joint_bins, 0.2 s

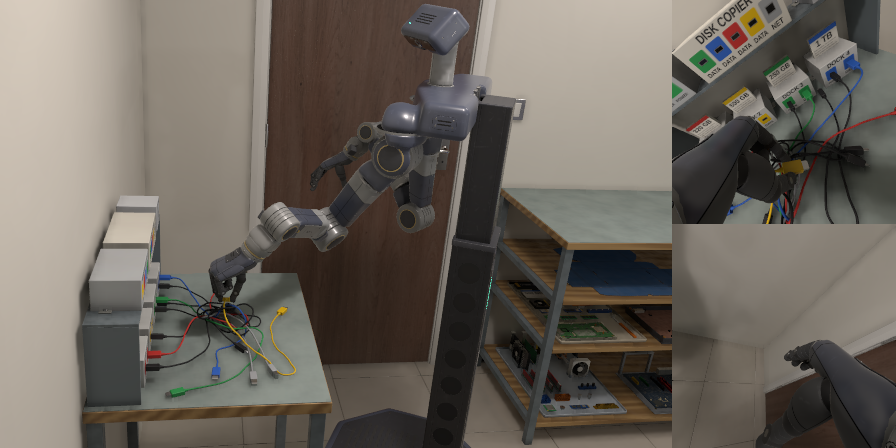R joints 27 5 -3 128 14 -98 -17, 390 -279 134, 0 0 -100, 100 0 0, 96, tips 15 -12 123, 21 106 124, 4 106 125, -13 107 122, -28 104 102. L joints -6 37 78 104 -5 -91 -49, 398 467 88, 5 -10 -99, -90 -44 0, 4, tips 14 -33 124, 16 -59 126, 7 -46 62, -10 -43 56, -22 -42 51. Torso joints 661. Base. Camera -224 1760 834, 26 -90 -36, -95 -30 8

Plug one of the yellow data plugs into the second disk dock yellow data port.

128 128 128 128 128 128 128 255 128 128 128 128 128 128 128 128 128 128 128 128 128 128 128 125 132 131 131 119 133 146 0 128 128 128 128 128 128 128 128 128 128 128 128 128 128 128 128 128 128 128
